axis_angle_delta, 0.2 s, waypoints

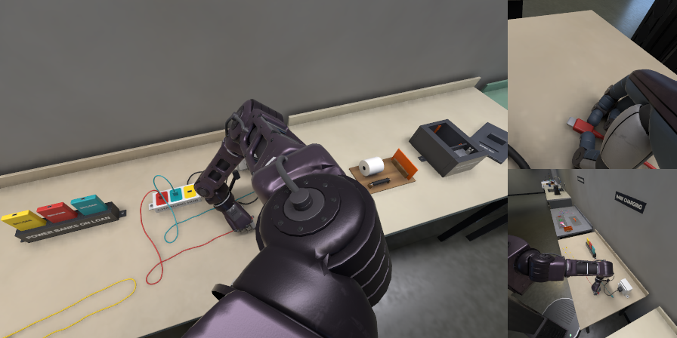R 261 -353 -4, -12 -28 -95, -91 41 -1, 3, tips 15 26 89, 16 46 91, 6 37 60, -8 33 54, -18 33 48. Base. Head -61 53. Camera 86 -67 718, 29 -53 -80, -88 -48 0

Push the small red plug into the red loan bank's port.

position: 0.0 -0.1 0.2; rotation: 0.20 -0.08 0.98 0.1; gripper: 0.0; thumb: 0.3 2.6 -1.7; index: 0.5 -2.2 -2.0; middle: 0.0 0.0 -0.2; ring: 0.0 0.0 -0.2; little: 0.0 0.0 0.0
base: 0.0 0.0 0.0
head: 0.1 0.0
